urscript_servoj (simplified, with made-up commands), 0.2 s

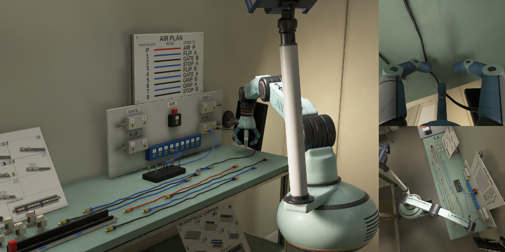R joints 38 62 41 6 71 16, 531 -426 46, 0 1 -100, 56 -83 0, 47, tips 0 -31 133, 27 16 134, -27 16 133. Torso joints 275. Base. Camera -790 1548 659, 63 -74 -21, -76 -65 1
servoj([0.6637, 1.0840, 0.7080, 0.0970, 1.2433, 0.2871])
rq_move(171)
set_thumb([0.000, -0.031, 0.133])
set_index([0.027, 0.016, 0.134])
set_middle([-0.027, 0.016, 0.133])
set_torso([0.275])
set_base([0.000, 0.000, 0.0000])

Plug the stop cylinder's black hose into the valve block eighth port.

servoj([0.6681, 0.9770, 0.8266, 0.1392, 1.2057, 0.3628])
rq_move(209)
set_thumb([0.000, -0.020, 0.132])
set_index([0.019, 0.010, 0.133])
set_middle([-0.018, 0.011, 0.132])
